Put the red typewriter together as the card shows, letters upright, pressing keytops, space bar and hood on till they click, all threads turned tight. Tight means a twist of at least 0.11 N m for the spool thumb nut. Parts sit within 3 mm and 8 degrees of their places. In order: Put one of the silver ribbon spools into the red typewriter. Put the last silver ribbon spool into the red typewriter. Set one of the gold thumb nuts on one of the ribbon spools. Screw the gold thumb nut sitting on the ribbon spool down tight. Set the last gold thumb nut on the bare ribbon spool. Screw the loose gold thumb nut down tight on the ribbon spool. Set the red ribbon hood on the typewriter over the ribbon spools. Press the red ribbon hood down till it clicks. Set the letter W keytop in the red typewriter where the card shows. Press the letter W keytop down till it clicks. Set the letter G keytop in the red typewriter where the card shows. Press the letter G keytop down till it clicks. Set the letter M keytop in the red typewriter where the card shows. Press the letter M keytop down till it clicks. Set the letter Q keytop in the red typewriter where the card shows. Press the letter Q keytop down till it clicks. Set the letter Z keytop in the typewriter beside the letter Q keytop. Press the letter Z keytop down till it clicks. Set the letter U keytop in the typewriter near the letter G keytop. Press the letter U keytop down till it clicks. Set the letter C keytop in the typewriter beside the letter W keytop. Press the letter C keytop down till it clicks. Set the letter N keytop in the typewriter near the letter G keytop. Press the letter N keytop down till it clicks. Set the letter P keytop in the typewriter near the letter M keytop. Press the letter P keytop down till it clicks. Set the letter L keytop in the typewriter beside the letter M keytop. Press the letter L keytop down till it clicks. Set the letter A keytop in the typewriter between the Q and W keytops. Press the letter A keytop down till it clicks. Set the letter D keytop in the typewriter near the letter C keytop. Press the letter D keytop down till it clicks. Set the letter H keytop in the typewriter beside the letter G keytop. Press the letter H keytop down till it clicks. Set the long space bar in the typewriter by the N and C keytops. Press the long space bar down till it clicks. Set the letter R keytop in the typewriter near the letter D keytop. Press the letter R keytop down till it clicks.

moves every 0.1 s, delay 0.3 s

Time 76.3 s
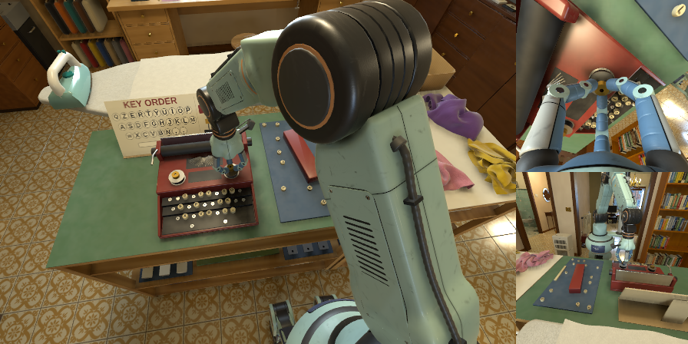C556 R478645352500600500521500402015t500485646i514507646m486508646e519531296 E492556

R500500500500553500500t500514493i481491489m518488489
R500500500500554500500
R500500500500553500500
R500500500500554500500
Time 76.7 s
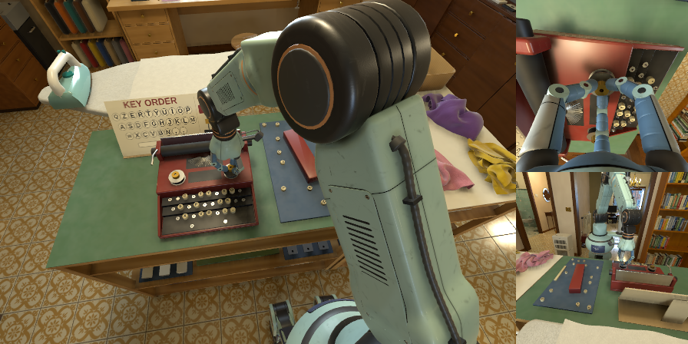C556 R478646351500600500454500411015t500484646i514507646m486508646e519531296 E492556

R500500500500554500500
R500500500500554500500
R500500500500555500500
R500500500500554500500
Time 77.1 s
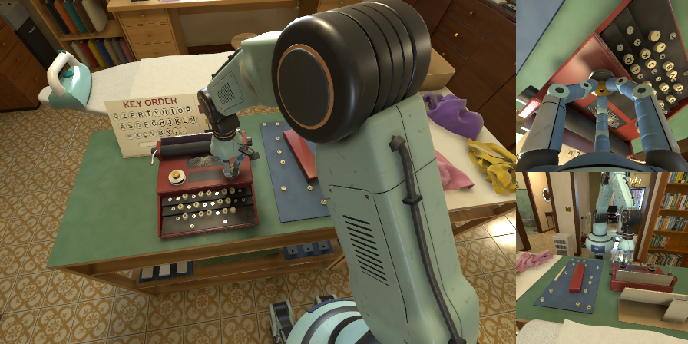C556 R478646351500600500404500472015t500485645i514507646m486508646e519531296 E492556

R500500500500554500500
R500500500500554500500
R501500500500554500500
R501500500500554500500
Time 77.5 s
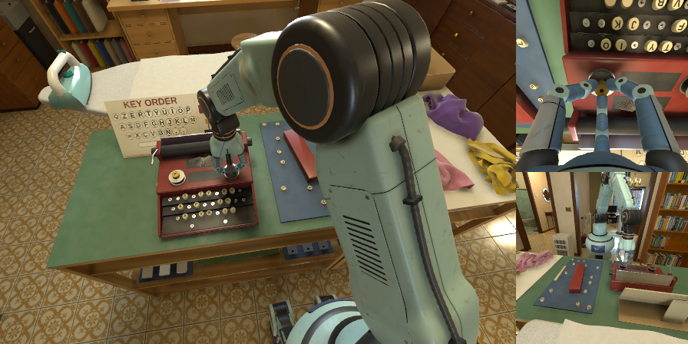C556 R478646351500600500414500552015t500485645i514507646m486508646e519531296 E492556

R500500500500554500500
R500500500500554500500
R501500500500554500500
R501500500500554500500i481492489m518487488
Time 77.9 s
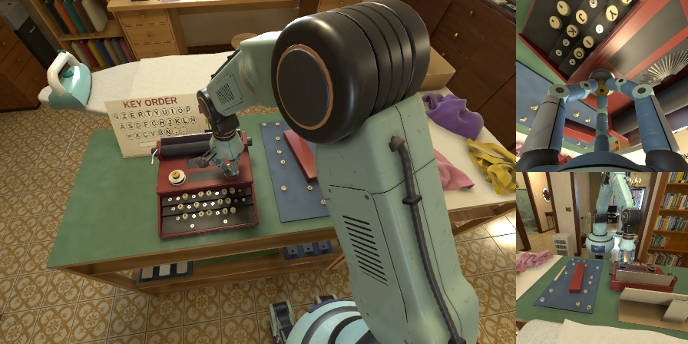C556 R478646352500600500479500598015t500485645i514507646m486508646e519531296 E492556

R500500499500555500500
R500500499500555500500
R500500499500554500500
R500500499500554500500
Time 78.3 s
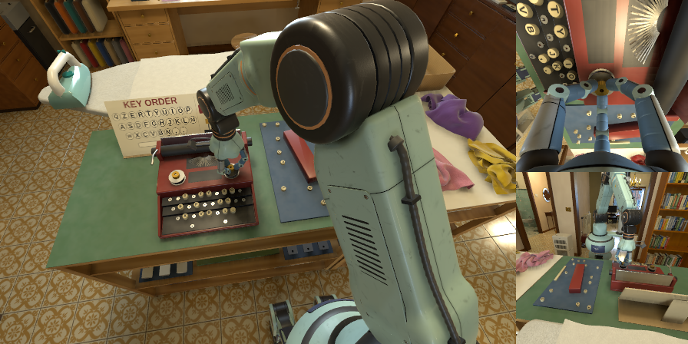C556 R478646352500600500557500582015t500485645i514507646m486508646e519531296 E492556

R500500499501553500500
R500500499501554500500
R500500499500555500500
R500500500500548500500
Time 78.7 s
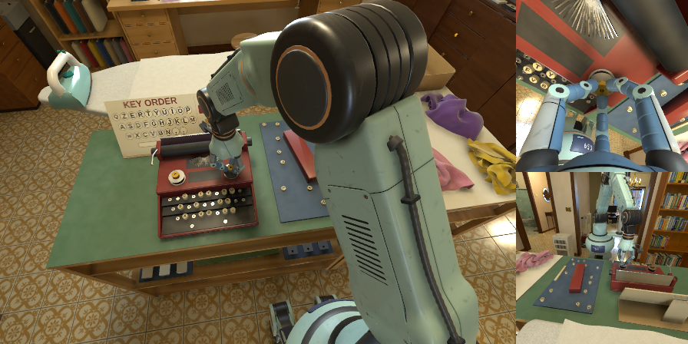C556 R478646352500600500599500515015t500485645i513507646m486508646e519531296 E492556

R500500500500538500500
R499500499500525500500
hold
R499500500500502500500
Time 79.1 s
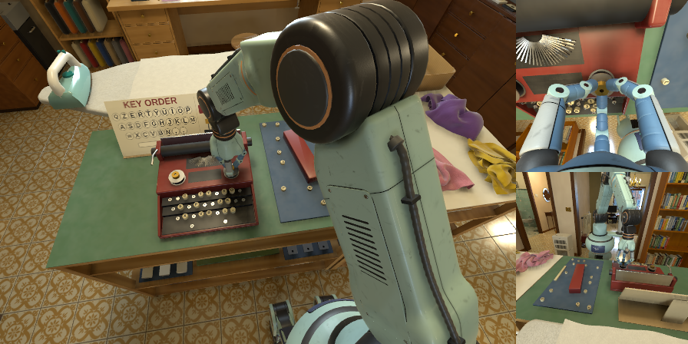C556 R478646352500600500585500447015t500485645i513507646m486508646e519531296 E492556

hold
hold
Rt500507497i490496495m509493495
R499500500500498500500t500501500i499500500m501500500
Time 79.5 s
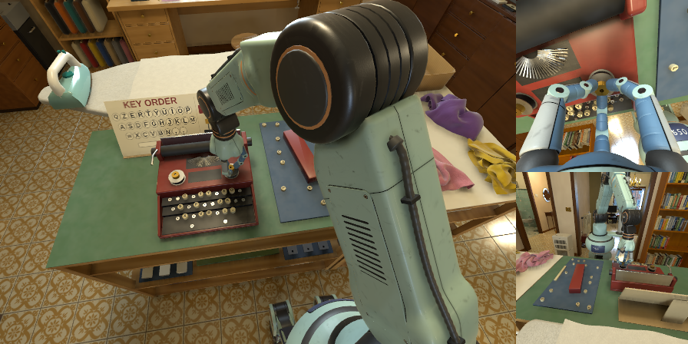C556 R478646352500600500579500438015t500485645i513507646m486508646e519531296 E492556

R499500500500496500500t500498500i502501500m498501500
R500500499500492500500t500496500i503502500m497502500
R500500499500473500500
R500500500500453500500m498501500
R500500500500445500500t500499500i502501500m498501500
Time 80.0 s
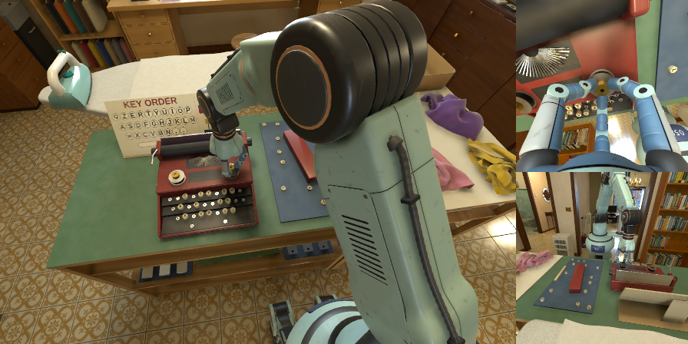C556 R478646352500600500582500443020t500482646i516509646m484509646e519531296 E492556

R500500500500443500500t500498500i502501500
R500500500500442500500
R500501500499442500500m499500500
R500501500499443500500t500499501
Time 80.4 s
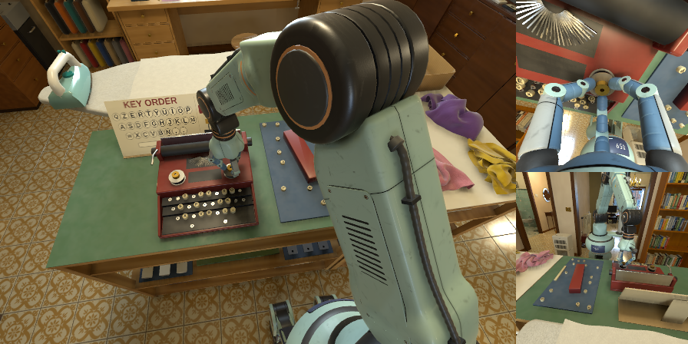C556 R478646352500600500598500518025t500480646i518510646m482511646e519531296 E492556

R500500500500443500500
R500499500500442500500i501500500
R500500500499442500500
R500501500499442500500
